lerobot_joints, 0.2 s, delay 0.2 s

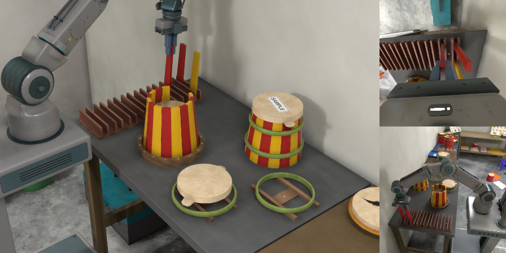R joints -7 51 11 68 -11 69 -69, 663 136 177, -11 -5 -99, 99 -3 -10, 10. Torso joints 524. Camera -479 -1368 1071, 53 65 -54, 78 -63 1
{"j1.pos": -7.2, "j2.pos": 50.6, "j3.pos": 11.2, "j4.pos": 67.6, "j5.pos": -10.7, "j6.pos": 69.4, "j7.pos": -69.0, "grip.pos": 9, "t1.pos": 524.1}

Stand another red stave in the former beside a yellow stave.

{"j1.pos": -5.1, "j2.pos": 45.5, "j3.pos": 10.3, "j4.pos": 67.8, "j5.pos": -8.3, "j6.pos": 74.0, "j7.pos": -64.7, "grip.pos": 0, "t1.pos": 524.1}
